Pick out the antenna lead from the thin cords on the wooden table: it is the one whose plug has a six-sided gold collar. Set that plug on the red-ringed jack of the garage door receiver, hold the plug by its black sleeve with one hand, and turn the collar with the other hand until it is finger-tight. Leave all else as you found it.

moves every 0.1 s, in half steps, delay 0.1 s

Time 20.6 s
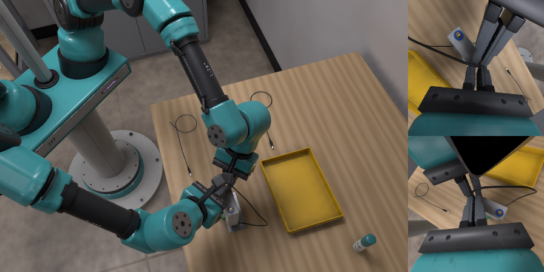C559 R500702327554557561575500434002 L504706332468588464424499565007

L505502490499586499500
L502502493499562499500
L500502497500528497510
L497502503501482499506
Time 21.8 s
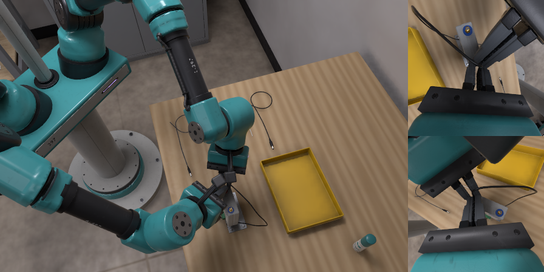C559 R500702327554557562575500434002 L502707333491588453402501520007

L500498500500506500500
L501498499500536500500
L506498497501568501500
L509498495501584501500
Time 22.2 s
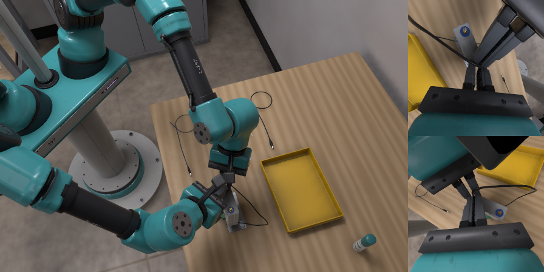C559 R500702327554557562575500434002 L503707332479588457410500543007

L507498493500590500500
L508500490499592499500
L503500492499576499500
L500500494500552500510
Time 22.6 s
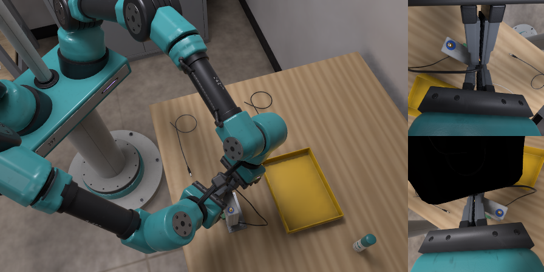C559 R500702327554557562575500434002 L505706331458588478453500588007

L499500499500510500506
L498500504499466499500
L497498508499428499500
L491500508500408500500
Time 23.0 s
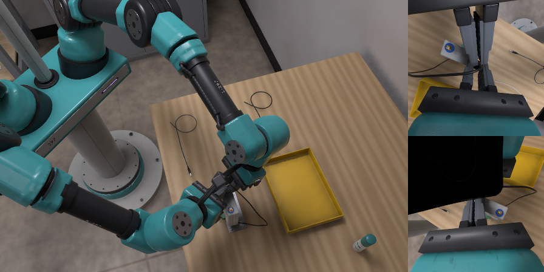C559 R500702327554557562575500434002 L504707331463588470437500578013

L491498508500402500500
L491498505500410500500
L491498502497432500487
L494500500497466500500
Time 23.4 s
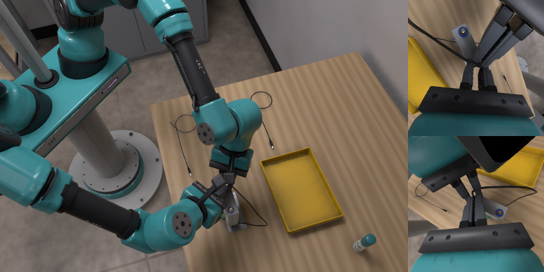C559 R500702327554557562575500434002 L502706333488588454403500524010

hold
hold
L500502500503516500500
L504502499503548500500
